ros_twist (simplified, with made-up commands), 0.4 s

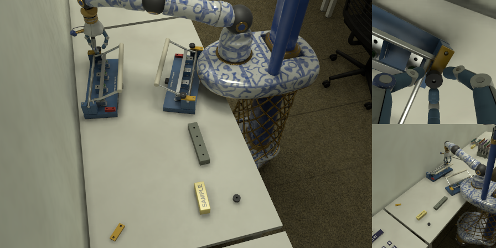R 635 -250 110, 1 0 -100, -22 -97 -1, 34, tips 0 -25 147, 22 12 147, -22 12 147. Base. Camera 549 1096 1158, -15 -60 -78, -97 24 0

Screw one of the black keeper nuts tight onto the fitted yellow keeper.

twist: {linear: {x: -0.001, y: -0.002, z: 0.002}, angular: {x: -0.03, y: 0.00, z: 2.24}}
gripper: {position: 0.034}
thumb: {thumb_x: 0.000, thumb_y: 0.000, thumb_z: 0.000}
index: {index_x: 0.000, index_y: 0.000, index_z: 0.000}
middle: {middle_x: 0.000, middle_y: 0.000, middle_z: 0.000}
cmd_vel: {linear: {x: 0.000, y: 0.000}, angular: {z: 0.000}}
